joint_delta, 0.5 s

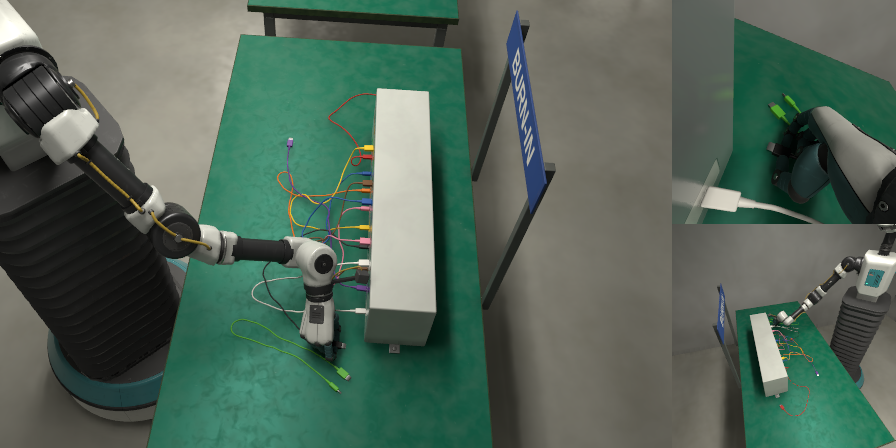R joints 13 34 44 -5 -75 138, 286 -671 -4, 17 -23 -96, -80 -60 0, 3, tips 18 33 106, 21 60 108, 7 44 64, -10 41 58, -21 41 52. Torso joints 439. Base. Camera -131 -1110 1344, 39 42 -82, 77 -64 3

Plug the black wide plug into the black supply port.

R401556749573343500497t501511495i500488494m500502497r500501497l500501498 B500500500
